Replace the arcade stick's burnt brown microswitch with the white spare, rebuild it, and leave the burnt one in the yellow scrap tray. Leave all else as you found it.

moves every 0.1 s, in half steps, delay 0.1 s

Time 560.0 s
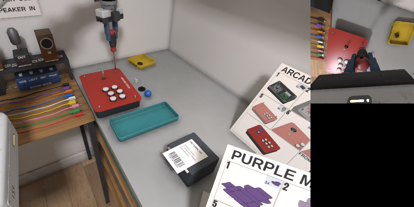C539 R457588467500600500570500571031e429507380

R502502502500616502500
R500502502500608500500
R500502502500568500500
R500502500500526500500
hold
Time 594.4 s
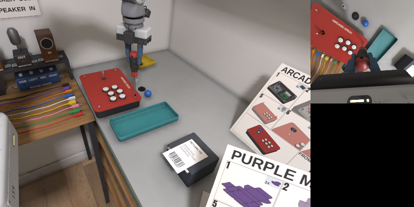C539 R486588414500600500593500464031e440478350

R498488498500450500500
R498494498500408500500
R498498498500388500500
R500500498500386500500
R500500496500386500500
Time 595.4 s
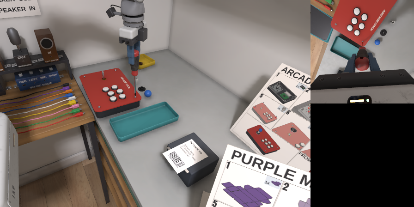C539 R486586413500600500529500596031e440477349

R502500500498384500500
R502500500498384498500
R502500500500384498500
R502498500500384500500
R502498500500384500500
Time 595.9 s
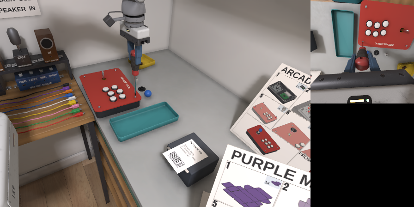C539 R487586413500600500429500570031e440478349

R502500502500384500500
R500500502500384498500
R500498502500384498500
R498498502498384498500
R500500502498384498500
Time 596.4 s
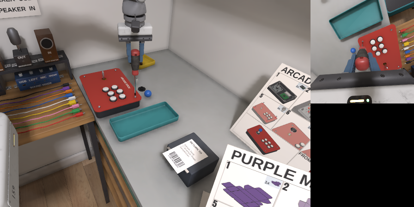C539 R487586413500600500405500470031e440478349

R500500502500384500500
R500500502500392500500
R498506500500432500500
R498512500500484500500
R500508498500544500500
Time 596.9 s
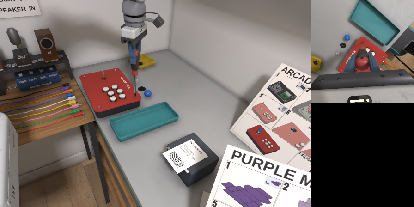C539 R487587414500600500468500405031e441478350

R502502498502592500500
R502502496500612500500
R500502498500616500500
R500502498500616500500
R500502498500616500500
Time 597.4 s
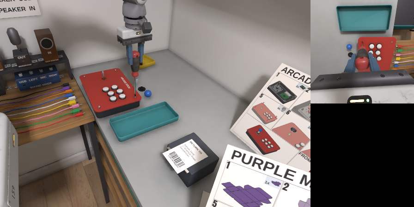C539 R487588413500600500411500454031e441478350

R500502498500616502500
R498502498500616502500
R498502498500616500500
R496502498500616500500
R498502500500616500500
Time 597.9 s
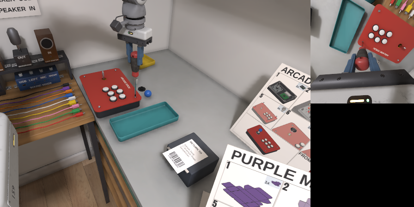C539 R487588413500600500418500557031e441478349

R498502500500616502500
R498502500500616502500
R498502500502616500500
R498502500500616500500
R498502502500616502500
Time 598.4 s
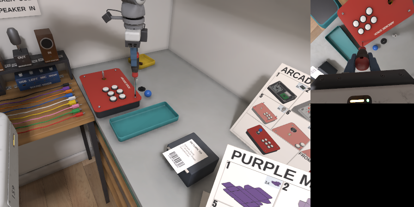C539 R487588412500600500512500599031e440478349

R500502502500616502500
R498502502500614500500
R498502502500614500500
R500502502500616500500
R502502502502616502500
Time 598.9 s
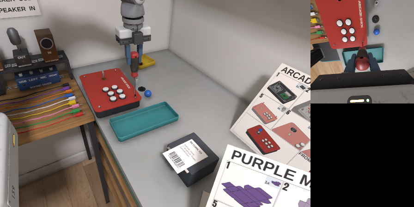C539 R486588413500600500593500537031e440478350

R502502502502608500500
R500502502500568500500
R500502502500526500500
hold
hold
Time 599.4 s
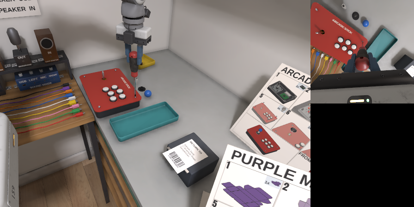C539 R486588413500600500593500464031e440478350

R500494500
R500488500500490500500
R500488498500450500500
R498494498500408500500
R498498498500388500500
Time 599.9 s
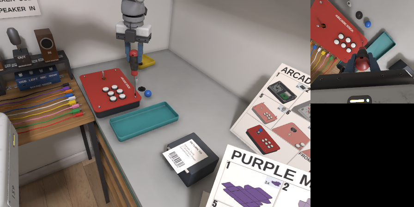C539 R486586413500600500599500488031e440478349

R498500498500384498500
R500500498500384498500
R500498498500384500500
R500498498500384500500
R500498498500384500500
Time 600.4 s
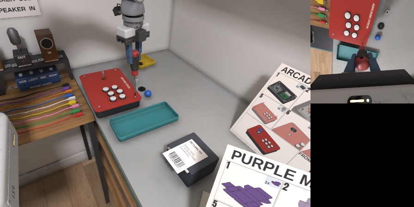C539 R486586413500600500558500582031e440477349

R502498498498384500500
R502500498498384498500
R502500498500384498500
R500498498500384500500
R502498500500384500500
